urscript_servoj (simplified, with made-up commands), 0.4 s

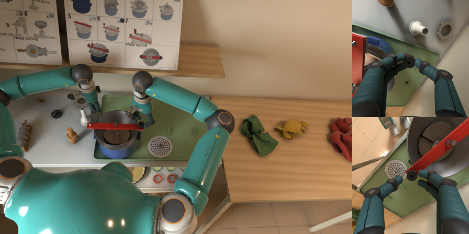R joints 103 43 -68 101 -79 96 -164, 419 -37 196, 0 0 -100, 43 90 0, 31, tips 0 -25 146, 12 24 147, -12 23 146. L joints 83 62 -55 111 -96 96 97, 472 189 161, 18 1 -98, 83 53 16, 15, tips 0 16 145, 12 -17 146, -12 -16 147. Torso joints 475. Base. Camera -162 -180 1033, 61 1 -79, 18 -98 13
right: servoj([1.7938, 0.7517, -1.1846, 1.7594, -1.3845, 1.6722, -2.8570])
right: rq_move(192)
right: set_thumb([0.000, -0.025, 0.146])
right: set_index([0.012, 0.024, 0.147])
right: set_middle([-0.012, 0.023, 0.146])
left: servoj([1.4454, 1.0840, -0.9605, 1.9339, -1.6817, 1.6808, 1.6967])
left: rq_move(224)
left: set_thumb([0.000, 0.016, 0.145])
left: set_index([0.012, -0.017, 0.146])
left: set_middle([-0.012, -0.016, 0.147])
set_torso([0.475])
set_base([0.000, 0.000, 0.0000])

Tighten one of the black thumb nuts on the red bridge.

right: servoj([1.7982, 0.7534, -1.1822, 1.7616, -1.3823, 1.6751, -2.8543])
right: rq_move(193)
right: set_thumb([0.000, -0.025, 0.145])
right: set_index([0.012, 0.023, 0.147])
left: servoj([1.5102, 1.1066, -0.9488, 2.0062, -1.4991, 1.7552, 2.4896])
left: rq_move(254)
left: set_thumb([0.000, 0.007, 0.142])
left: set_index([0.012, -0.010, 0.144])
left: set_middle([-0.012, -0.008, 0.144])
set_torso([0.474])
set_base([0.000, 0.000, -0.0001])
